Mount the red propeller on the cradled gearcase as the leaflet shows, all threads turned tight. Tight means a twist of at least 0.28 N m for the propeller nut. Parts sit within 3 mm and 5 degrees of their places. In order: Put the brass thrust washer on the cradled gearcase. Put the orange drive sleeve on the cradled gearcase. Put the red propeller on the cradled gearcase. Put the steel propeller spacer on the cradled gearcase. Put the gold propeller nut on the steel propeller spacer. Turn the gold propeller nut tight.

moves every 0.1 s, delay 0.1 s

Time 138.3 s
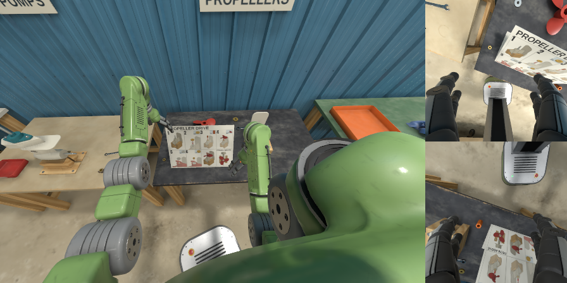C554 R536664332500600500408500460126t518426647i518574647m482574647r482426647e536627259 L426640366500600500592500540126t518574647i518426647m482426647r482574647e436598292

R500499499 L500499498
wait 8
R501500499 L500500498t500499500i500501500m500501500r500499500
R506500503500502500500 L501504492500499500500t500494500i500506500m500506500r500494500
R513500508500505500500 L502509485501498500500t500488500i500512500m500512500r500488500
R522499514500507500500 L503515478501497500500t500489500i500512500m500512500r500488500
R529499518501509500500 L503518474500496500500t500491500i500511500m500511500r500489500
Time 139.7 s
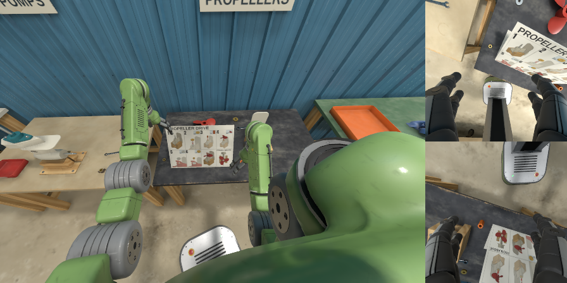C554 R540665335500600499407500464126t518426647i518574647m482574647r482426647e537627263 L427643362500600501591500542114t518565647i518435647m482435647r482565647e437604287

R536499521501511500500 L502517476499496500500t500494500i500511500m500511500r500489500e502516480
R542499523500513499500 L502513481t500495500i500511500m500511500r500489500
R546496521500514499500 L501507489t500495500i500511500m500511500r500489500
R547494516501514499500 Lt500493499i500511497m500511497r500489497
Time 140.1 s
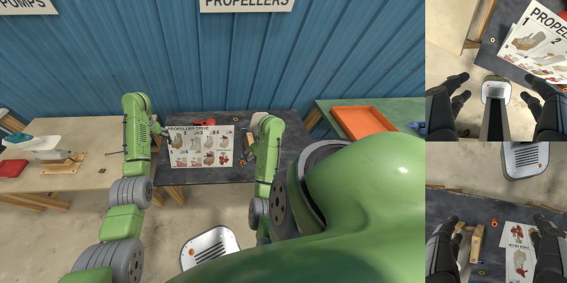C554 R553665343499600499402499478126t518426647i518574647m482574647r482426647e539628272 L428650355500600501589500546095t518557647i518447647m482447647r482553647e438610281

R548489507501514499500 L500499499500499500500t500492500i500511493m500511493r500489493
R548486499500515499500 Lt500491500i500512488m500512488r500488488
R546481490500515499500 Lt500491498i500512487m500512487r500488487
R544479484501514499500 Lt500491494i500504493m500504493r500496493
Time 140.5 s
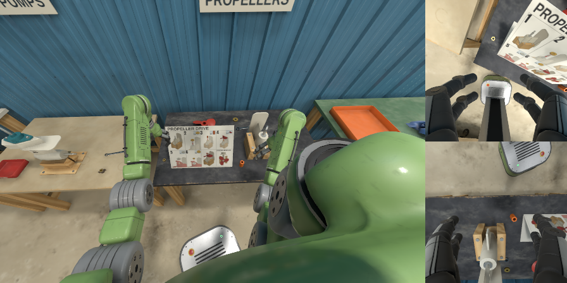C554 R576661347499600499400499501126t518426647i518574647m482574647r482426647e546623281 L428651353500600500589500546067t518547647i518464638m482464638r482536638e438611280

R543478481501514499500 Lt500491491i500504495m500504495r500496495
R542479482500514499500 Lt500490488
R538481485499512499500 Lt500489493i500504498m500504498r500496498
R533484488500511500500 Lt500489499i500514494m500514494r500486494
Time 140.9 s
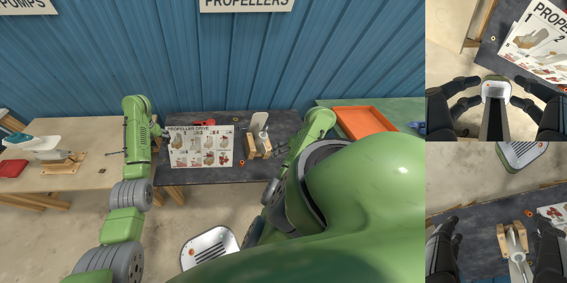C554 R594652340500600500402500522126t518426647i518574647m482574647r482426647e552617282 L428651354500600500589500546049t518534636i518469631m482469631r482531631e438611280

R526487490500508500500 Lt500503502i500501500m500501500r500499500
R517490493500506499500 Lt500502496
R508494495 Lt500501495i500496502m500496502r500504502
R502498497 Lt500499496i500496501m500496501r500504501
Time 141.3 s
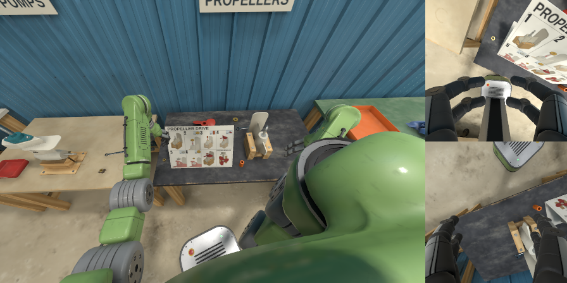C554 R603648337499600500405499531126t518426647i518574647m482574647r482426647e555613283 L428651354500600500589500546042t518531635i518474630m482474630r482526630e438611280

Li500498500m500498500r500502500
Lt500500499
L500499499
hold
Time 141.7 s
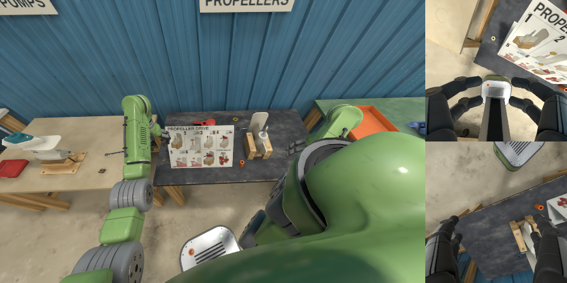C554 R604648337500600500405500532126t518426647i518574647m482574647r482426647e556613283 L428651354500600500589500546044t518530631i518470631m482470631r482530631e438610280

R499499498 L500499498
R499498497 L499498497
hold
L499499498
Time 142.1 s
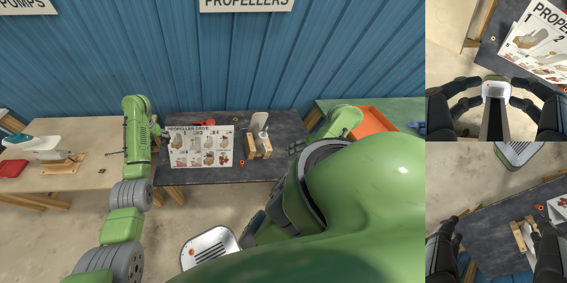C554 R604647336500600500405500532126t518426647i518574647m482574647r482426647e555613283 L428650353500600500589500546044t518530630i518470631m482470631r482530631e438610280

hold
hold
B501499499
B506497495
B512493488
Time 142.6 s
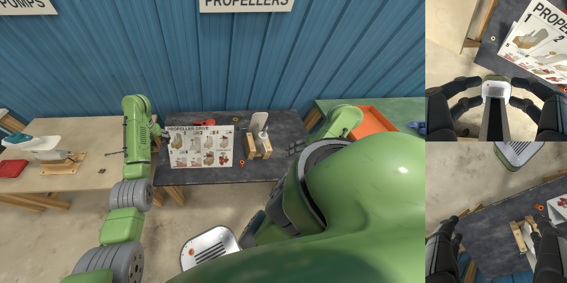C554 R604647337500600500405500532126t518426647i518574647m482574647r482426647e556613284 L428650354500600500589500546044t518530630i518470631m482470631r482530631e438610281

B519489482
B524485476
B530482471
B536478465
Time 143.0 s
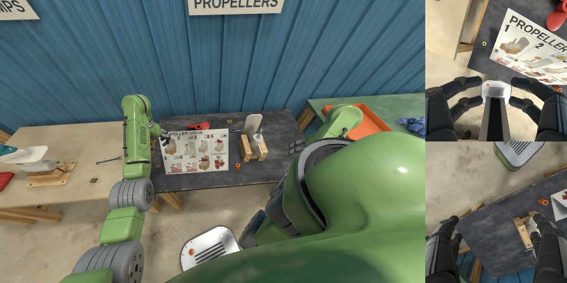C554 R604647337500600500405500532126t518426647i518574647m482574647r482426647e556613284 L428650354500600500589500546044t518530630i518470631m482470631r482530631e438610281

B541475460
B544472456
B548470452
B551468449
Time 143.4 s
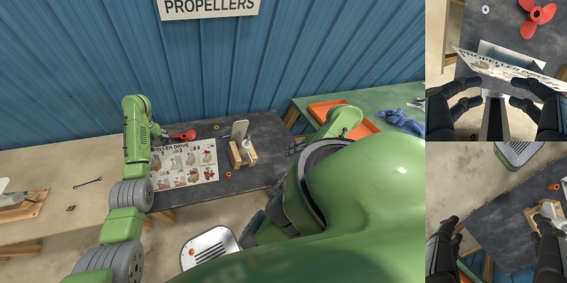C554 R604647337500600500405500532126t518426647i518574647m482574647r482426647e555613281 L428650354500600500589500546044t518530630i518470631m482470631r482530631e437610277

B554466447
B555464445
B557464444
B557464443
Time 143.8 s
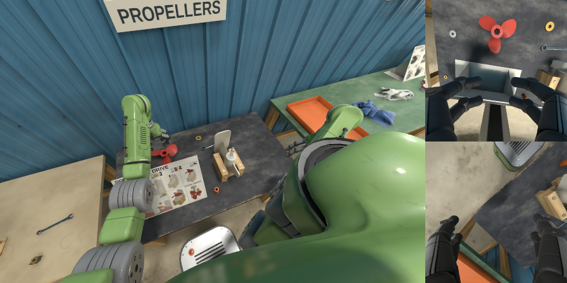C554 R604647336500600500405500532126t518426647i518574647m482574647r482426647e556613283 L428650354500600500589500546044t518530630i518470631m482470631r482530631e438610280

B557464444
B556464444
B554465446
B552467448
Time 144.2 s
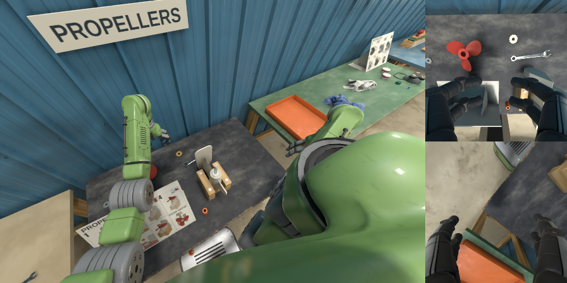C554 R604647336500600500405500532126t518426647i518574647m482574647r482426647e556613282 L428650353500600500589500546044t518530630i518470631m482470631r482530631e438610279

B549469451
B545472455
B541474459
B537477464
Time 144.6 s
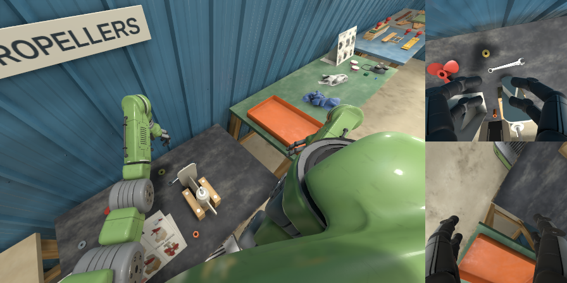C554 R604648335500600500405500532126t518426647i518574647m482574647r482426647e555613281 L428650353500600500589500546044t518530630i518470631m482470631r482530631e438610279

B532481469
B526484475
B520488480
B514492486
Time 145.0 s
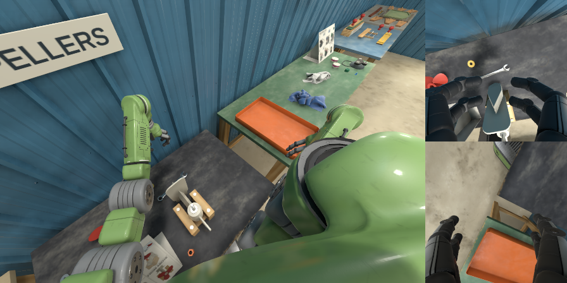C554 R604648335500600500405500532126t518426647i518574647m482574647r482426647e555613281 L428650353500600500589500546044t518530630i518470631m482470631r482530631e438610278

B507496493
hold
hold
hold
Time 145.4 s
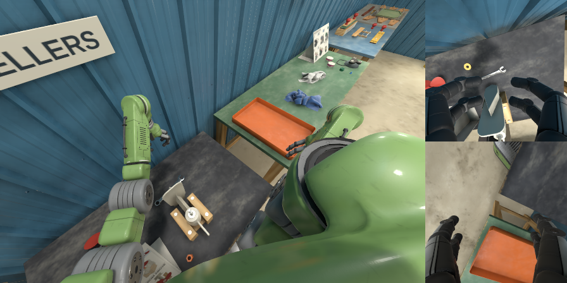C554 R604647336500600500405500532126t518426647i518574647m482574647r482426647e555613282 L428650353500600500589500546044t518530630i518470631m482470631r482530631e438610279

hold
hold
hold
hold
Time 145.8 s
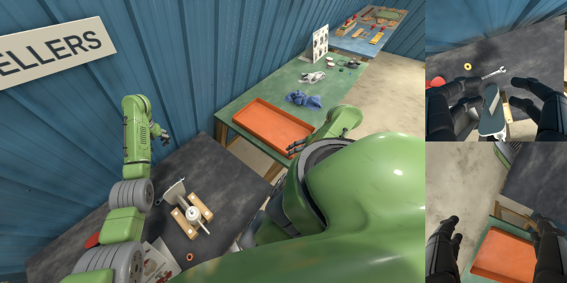C554 R604648336500600500405500532126t518426647i518574647m482574647r482426647e555613283 L428650354500600500589500546044t518530630i518470631m482470631r482530631e438610280

hold
hold
L496505495500499500500
L493513492500498500500
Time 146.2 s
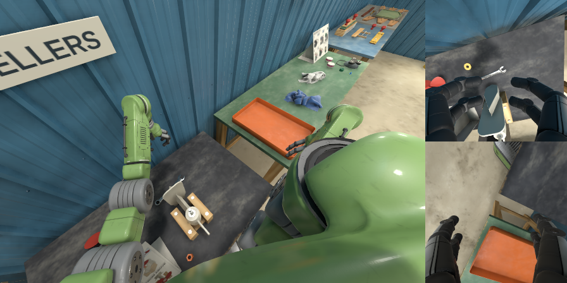C554 R604647336500600500405500532126t518426647i518574647m482574647r482426647e555613283 L427651353500600500588500547044t518530630i518470631m482470631r482530631e438611280

L489523489500496500500
L486529487500495500500
L483536483500494500500
L481540480501493500500
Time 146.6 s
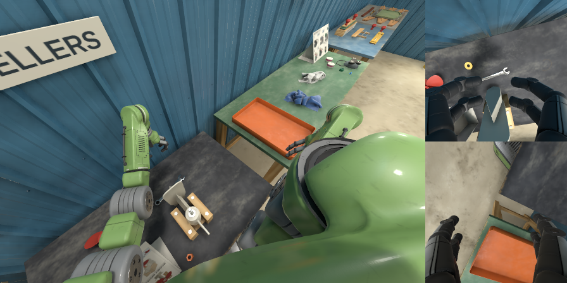C554 R604647336500600500405500532126t518426647i518574647m482574647r482426647e555613283 L423661349500600500586500551044t518530630i518470631m482470631r482530631e436616276

L480543479501493500500
L480542479500493500500
L480542480500493500500
L480542480500493500500
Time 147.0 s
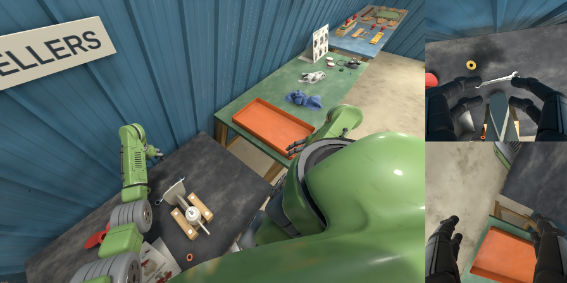C554 R604647336500600500405500532126t518426647i518574647m482574647r482426647e556613283 L414681340500600500579500561044t518530630i518470631m482470631r482530631e434628266

L480542480500493500500
L479542480501493500500
L480542480501493500500
L481541480501493501500
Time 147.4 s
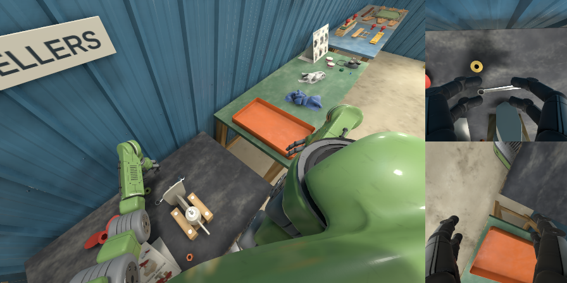C554 R604647336500600500405500532126t518426647i518574647m482574647r482426647e556613283 L406699332501600500572500569044t518530630i518470631m482470631r482530631e432633260

L483536483500494501500
L486530485500495500500
L489522489501496500500
L492515492501497501500
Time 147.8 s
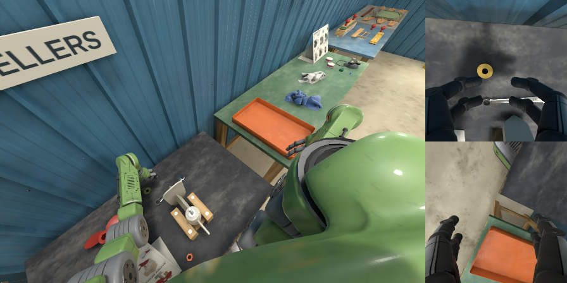C554 R604647336500600500405500532126t518426647i518574647m482574647r482426647e556613283 L400712327501600500567500574044t518530630i518470631m482470631r482530631e430636257

L496507496
L499502498
hold
hold
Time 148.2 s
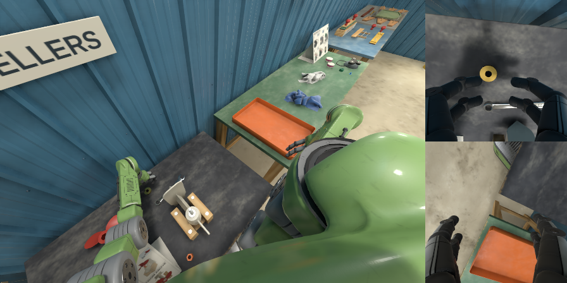C554 R604647336500600500405500532126t518426647i518574647m482574647r482426647e556613283 L399714326500600500566500575044t518530630i518470631m482470631r482530631e430636257

hold
L496505496500499500500
L492512493500498499500
L490519491500497499500
L490523492
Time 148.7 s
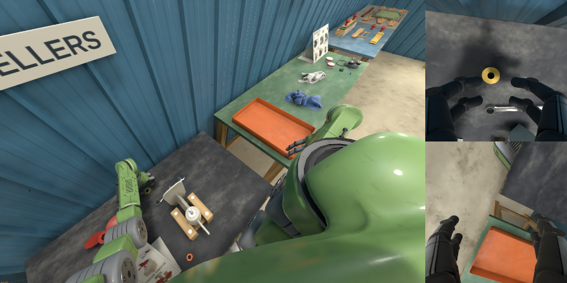C554 R604647336500600500405500532126t518426647i518574647m482574647r482426647e556613283 L396719324501600500564500577044t518530630i518470631m482470631r482530631e428636257

L493527494500499501500
L497527497
L500522498
L500515499501500500500
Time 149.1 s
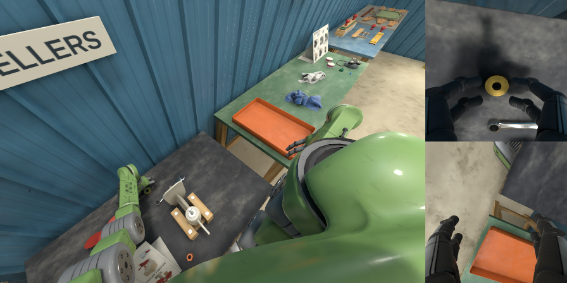C554 R604647336500600500405500532126t518426647i518574647m482574647r482426647e556613283 L394730322500600499563500577044t518530630i518470631m482470631r482530631e426635260

hold
L500502499
hold
L500499499
Lt500496500i500503500m500503500r500497500
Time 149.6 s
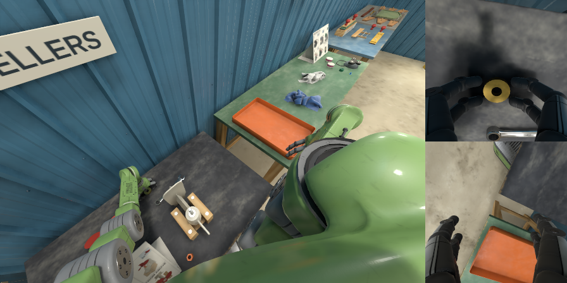C554 R604647336500600500405500532126t518426647i518574647m482574647r482426647e556613283 L394732322500600500563500577044t518530630i518470631m482470631r482530631e426634261

Lt500490500i500508500m500508500r500492500
Lt500487500i500512500m500512500r500488500
Li500512500m500512500r500488500
Lt500502500i500505500m500505500r500495500
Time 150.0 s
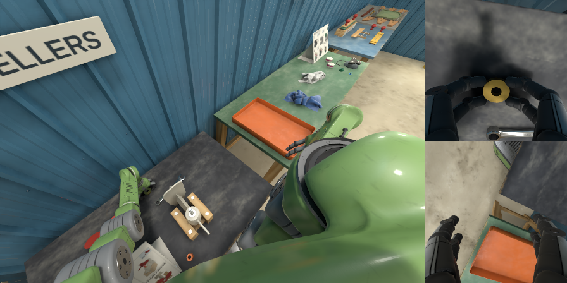C554 R604647336500600500405500532126t518426647i518574647m482574647r482426647e556613283 L394732322500600500563500578023t518519631i518480631m482478631r482520631e426634261

Lt500506500i500501500m500502499r500499500
L500501498t500503498i500505497m500506496r500494497
L500501499t500498497i500509495m500509495r500490495
L500501499t500495497i500510495m500510495r500489494
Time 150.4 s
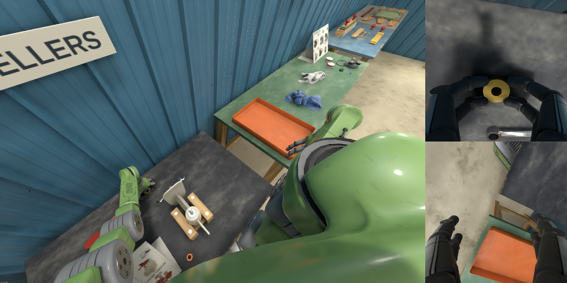C554 R604647336500600500405500532126t518426647i518574647m482574647r482426647e556613283 L394732322500600500563500578026t518523629i518481630m482480630r482521631e426634261

L500499499t500495498i500511495m500511495r500487494
Li500511495
hold
hold
hold
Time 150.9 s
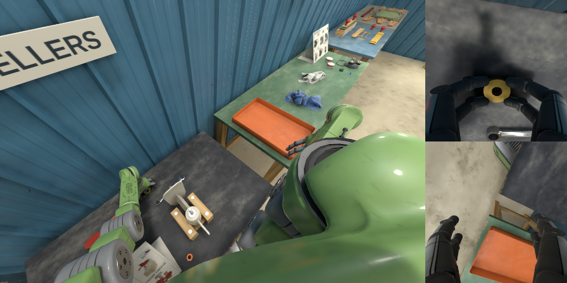C554 R604647336500600500405500532126t518426647i518574647m482574647r482426647e556613283 L394732322500600500563500577024t519522629i518481630m482481630r482521631e426634261

L500498499t500497499i500510495m500509496r500488494
L500492499t500498499i500508496m500507497r500490495
L501486500500499500500
L508484503500497500500
L517483508500494500500m500508497r500489495
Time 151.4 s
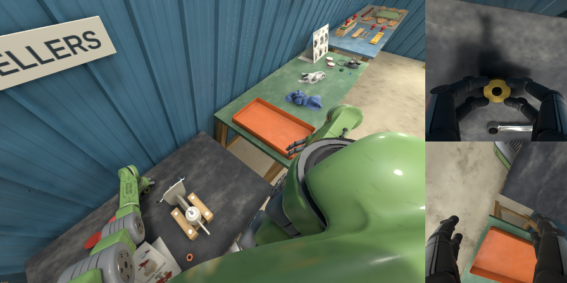C554 R604647336500600500405500532126t518426647i518574647m482574647r482426647e556613283 L396728323500600500562500579024t519522629i518481630m482481630r482521631e428636259

L527482512500490500500t500497498i500510495m500509496r500487494
L533479516500487500500t500496498i500511494m500510495r500486493
L537476518500485500500t500495498m500511495
L539474519500485500500
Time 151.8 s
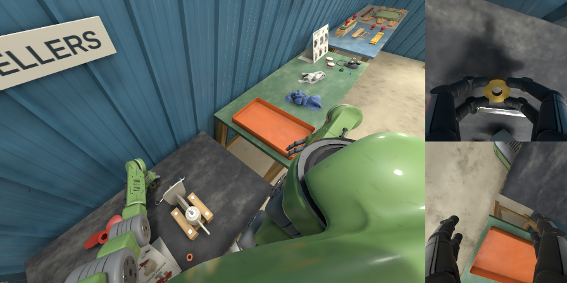C554 R604647336500600500405500532126t518426647i518574647m482574647r482426647e556613283 L409719329499600500547500588024t519522629i518481630m482481630r482521631e433636259

L540474519500485499500
L539475518500485499500
L536477517500486499500
L531481515500488499500
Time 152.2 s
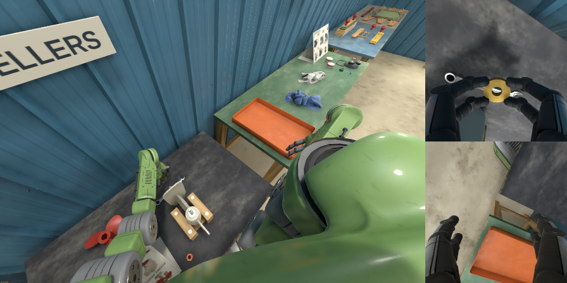C554 R604647336500600500405500532126t518426647i518574647m482574647r482426647e555613283 L423710337499600500529500596024t519522629i518481630m482481630r482521631e437635261

L523485511500491499500
L516489507500493500500
L508494503
hold
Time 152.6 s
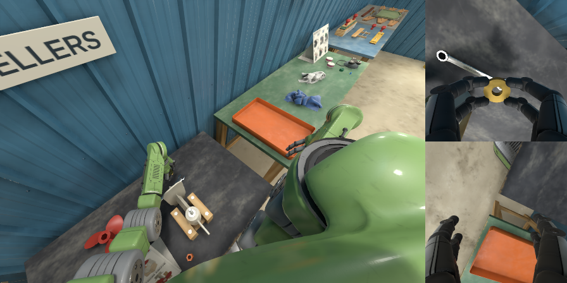C554 R604647336500600500405500532126t518426647i518574647m482574647r482426647e555613283 L432705341499600500517500599024t519522629i518481630m482481630r482521631e441633265

L500499498500500499500
hold
hold
B495505500
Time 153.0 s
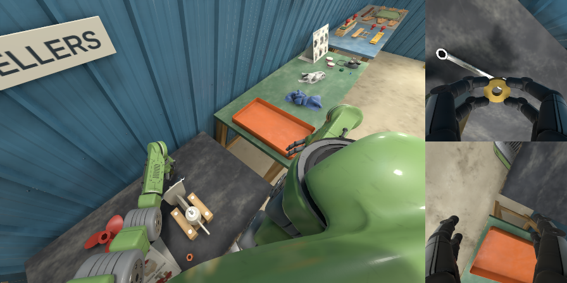C554 R604647336500600500405500532126t518426647i518574647m482574647r482426647e555613283 L433705341500600500517500599024t519522629i518481630m482481630r482521631e441633265

B485512501
B474522503
L498497494 B465529504
B457536504
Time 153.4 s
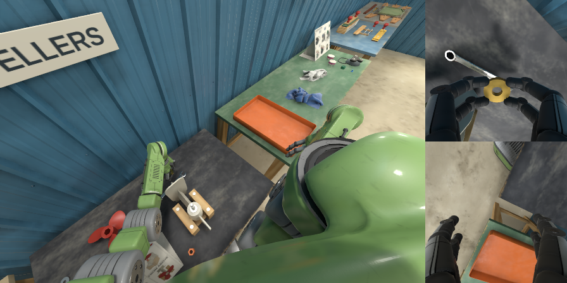C554 R603648334500600499405500532126t518426647i518574647m482574647r482426647e554612279 L432705339500600499517501599024t519522629i518481630m482481630r482521631e440633261

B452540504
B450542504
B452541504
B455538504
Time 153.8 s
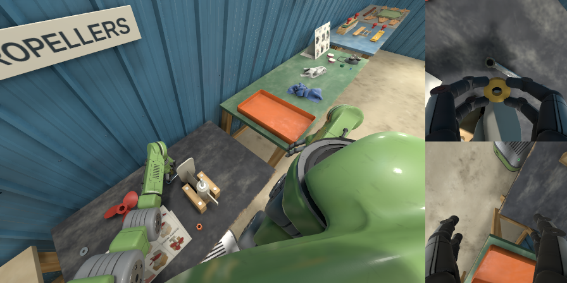C554 R604647337500600500405500532126t518426647i518574647m482574647r482426647e556613284 L433704342500600500517499599024t519522629i518481630m482481630r482521631e441633266

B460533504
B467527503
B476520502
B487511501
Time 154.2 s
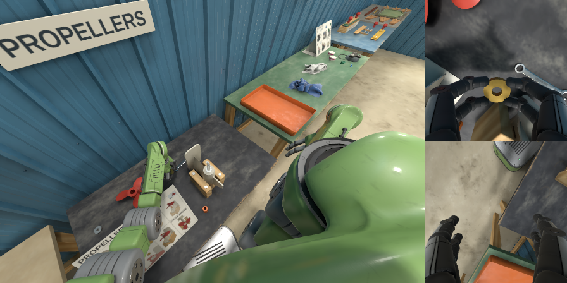C554 R604647337500600500405500532126t518426647i518574647m482574647r482426647e556613285 L433704342500600501517499599025t519522629i518481630m482482630r482521631e441633267

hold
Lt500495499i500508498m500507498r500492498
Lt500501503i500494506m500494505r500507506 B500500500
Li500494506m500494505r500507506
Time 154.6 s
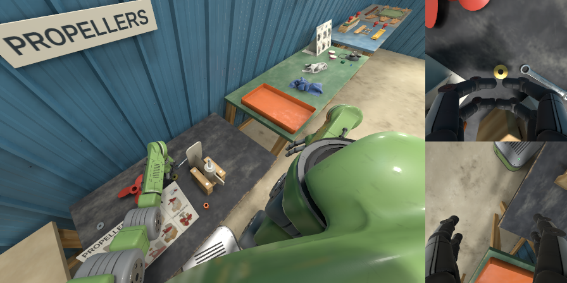C554 R604648336500600500405500532126t518426647i518574647m482574647r482426647e555613282 L432705341500600500517500599006t519515628i518493626m482492626r482507626e441633264

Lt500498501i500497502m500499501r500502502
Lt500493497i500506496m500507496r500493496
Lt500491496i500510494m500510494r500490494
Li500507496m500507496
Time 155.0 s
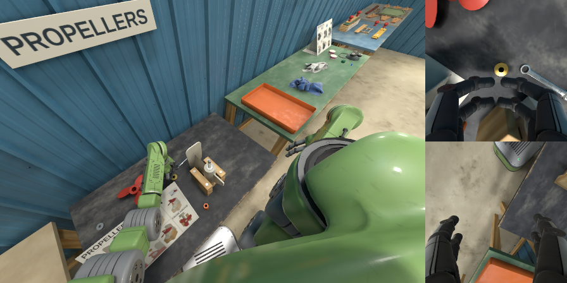C554 R604647336500600500405500532126t518426647i518574647m482574647r482426647e556613283 L433704342500600500517500599001t519511627i518494626m482493626r482507626e441633265

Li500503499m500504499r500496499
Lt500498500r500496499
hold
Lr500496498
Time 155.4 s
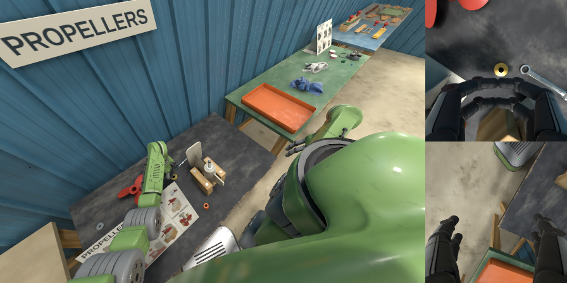C554 R604648336500600500405500532126t518426647i518574647m482574647r482426647e555613282 L432705341500600500517500599000t519508627i518495626m482494627r482506627e441633264

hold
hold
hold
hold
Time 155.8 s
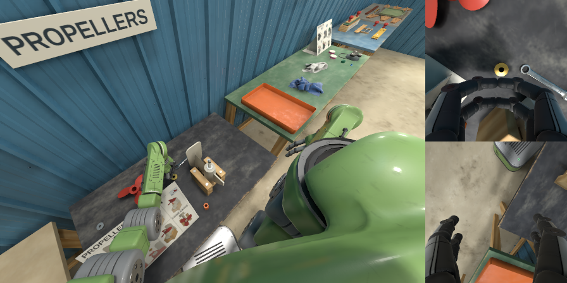C554 R604647336500600500405500532126t518426647i518574647m482574647r482426647e555613283 L433704341500600500517500599000t519508627i518495626m482494627r482506627e441633265

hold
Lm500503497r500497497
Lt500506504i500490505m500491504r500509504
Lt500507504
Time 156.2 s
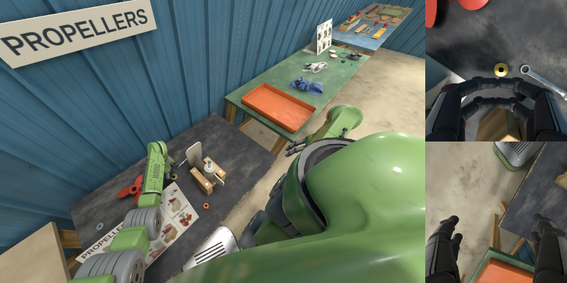C554 R604647336500600500405500532126t518426647i518574647m482574647r482426647e555613283 L432705341500600500517500599000t519509628i518494627m482493627r482507627e441633265

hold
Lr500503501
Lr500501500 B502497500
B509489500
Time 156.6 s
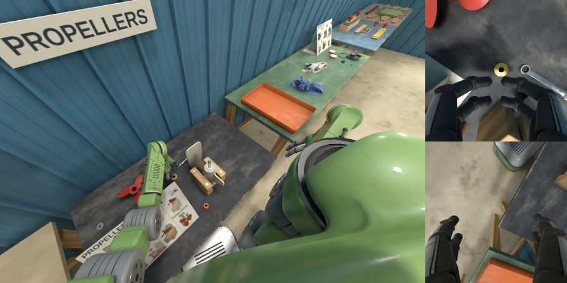C554 R604647336500600500405500532126t518426647i518574647m482574647r482426647e556613283 L433705341500600500517500599014t519515631i518486631m482485631r482515631e441633265

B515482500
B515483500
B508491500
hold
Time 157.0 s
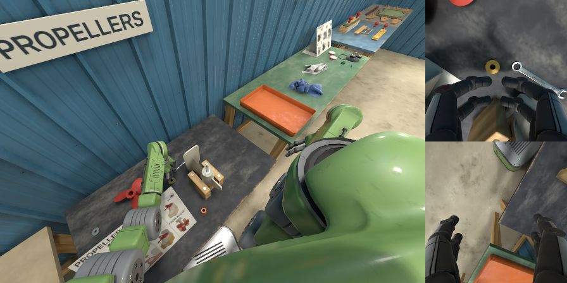C554 R603648336500600499405500532126t518426647i518574647m482574647r482426647e554613281 L432705340500600499517501599014t519515631i518486631m482485631r482515631e440633263

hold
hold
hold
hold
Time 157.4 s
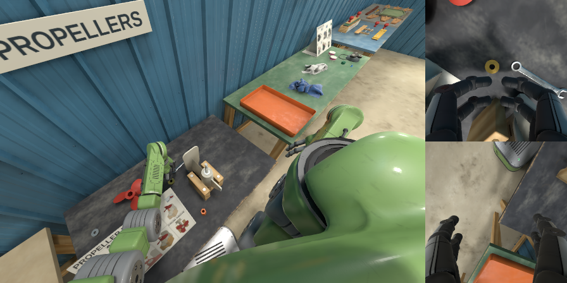C554 R604647337501600501405500532126t518426647i518574647m482574647r482426647e556613284 L433704342500600501517499599014t519515631i518485631m482485631r482515631e442633266

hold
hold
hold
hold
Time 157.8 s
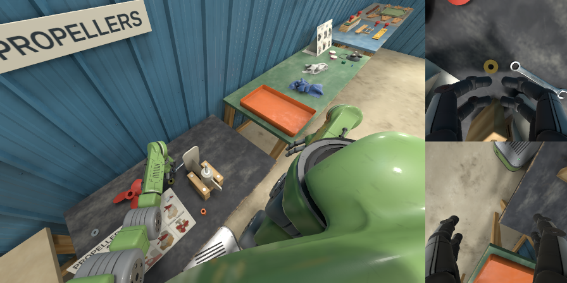C554 R603648336500600500405500532126t518426647i518574647m482574647r482426647e555613282 L432705341500600500517500599014t519515631i518485631m482485631r482515631e440633264

hold
L498500497500497500500t500505500i500494500m500494500r500506500
L499503499500494500500t500511501i500488500m500489500r500512500
L499506500500490500500t500514501i500486500m500486500r500514500
